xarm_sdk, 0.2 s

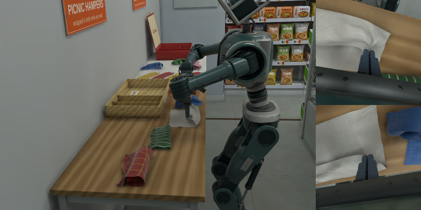R 327 -135 55, -1 1 -100, 0 -100 -1, 2. L 318 39 53, -1 0 -100, 0 100 0, 2. Base. Camera 226 1697 706, 14 -93 -34, -99 -13 -4
right.set_servo_cartesian([327.3, -134.8, 55.4, -179.4, 0.4, -0.2])
right.set_gripper_position(15)
left.set_servo_cartesian([317.6, 39.1, 53.0, -179.9, -0.5, 179.8])
left.set_gripper_position(16)
base.move(0.0, 0.0, 0.0)

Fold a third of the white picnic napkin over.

right.set_servo_cartesian([334.5, -134.6, 41.4, -179.3, 0.3, -0.2])
right.set_gripper_position(0)
left.set_servo_cartesian([323.4, 39.1, 40.0, -179.9, -0.4, 179.9])
left.set_gripper_position(41)
base.move(-0.1, 0.0, 0.0)
